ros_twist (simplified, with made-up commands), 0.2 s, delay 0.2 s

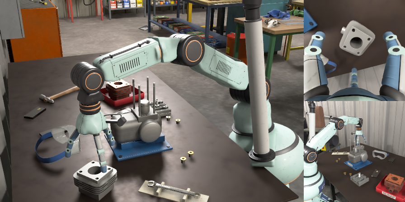R 366 525 130, 0 -1 -100, 22 98 -1, 142, tips 0 -82 146, 71 41 146, -71 41 147. Base. Camera -109 1301 711, 32 -85 -41, -94 -35 0

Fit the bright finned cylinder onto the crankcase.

twist: {linear: {x: -0.001, y: -0.001, z: -0.026}, angular: {x: -0.03, y: 0.00, z: 0.03}}
gripper: {position: 0.142}
thumb: {thumb_x: 0.000, thumb_y: 0.000, thumb_z: 0.000}
index: {index_x: 0.000, index_y: 0.000, index_z: 0.000}
middle: {middle_x: 0.000, middle_y: 0.000, middle_z: 0.000}
cmd_vel: {linear: {x: 0.000, y: 0.000}, angular: {z: 0.00}}
